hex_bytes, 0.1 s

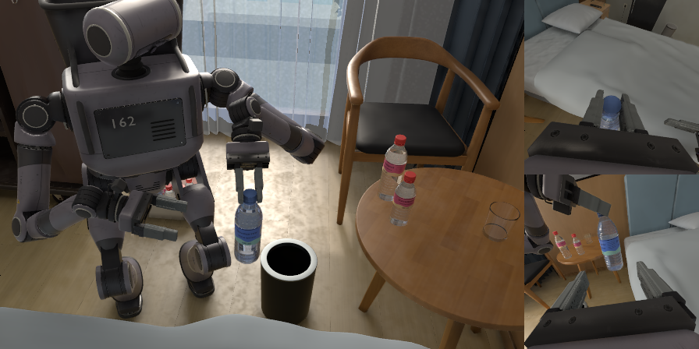R -184 728 784, 98 17 -9, -10 2 -99, 86. L -14 636 764, 8 55 -83, -100 0 -9, 30. Camera 1533, 1 60 80, 100 -2 0

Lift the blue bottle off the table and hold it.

78B81C8AE74B8727E915D82E8B37FA7F17F9812C41
